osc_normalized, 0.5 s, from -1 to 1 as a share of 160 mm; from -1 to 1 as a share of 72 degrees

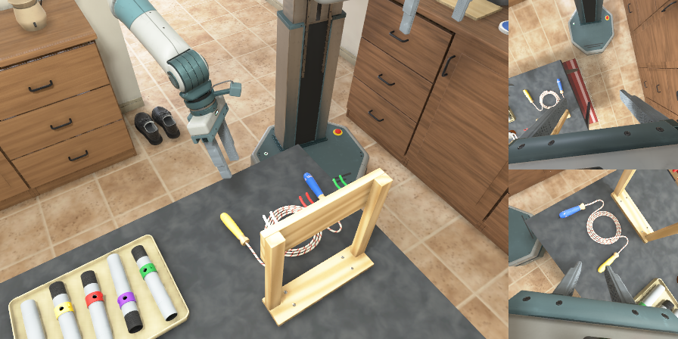R 508 -542 164, 26 19 -95, 82 -56 11, 56. L 519 -56 447, 0 0 -100, 0 100 0, 128. Camera 1127 -698 881, -61 22 -76, 36 93 -2

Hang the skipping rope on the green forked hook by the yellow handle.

[0.186, -0.115, -0.305, 0.066, 0.010, -0.328, 0.12, 0.000, -0.002, -0.001, 0.000, 0.000, 0.000, -1.00]
